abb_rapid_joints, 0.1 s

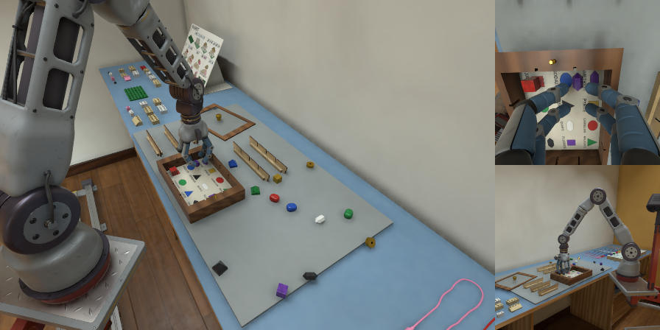R joints 18 29 120 0 32 29, 749 -143 825, -1 0 -100, 68 -73 -1, 24, tips 18 -20 147, 18 20 146, -18 20 147, -18 -19 146. Torso joints 345. Base. Camera 53 -458 1402, 76 15 -63, 19 -98 0
MoveAbsJ [17.9,28.9,119.7,0.0,31.8,29.0], vmax, fine, tool0;
g_MoveTo 24.1;
Set_thumb [18.4,-20.4,147.0];
Set_index [18.4,19.8,146.3];
Set_middle [-18.4,19.9,146.6];
Set_ring [-18.4,-19.4,146.3];
Set_torso [344.9];
Set_base [0.0,0.0,0.0];

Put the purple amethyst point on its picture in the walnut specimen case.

MoveAbsJ [17.9,28.3,119.6,0.0,32.6,29.0], vmax, fine, tool0;
g_MoveTo 24.4;
Set_thumb [18.4,-21.0,147.0];
Set_index [18.4,19.9,146.3];
Set_middle [-18.4,19.8,146.4];
Set_ring [-18.4,-19.8,146.4];
Set_base [-0.2,0.1,0.0];
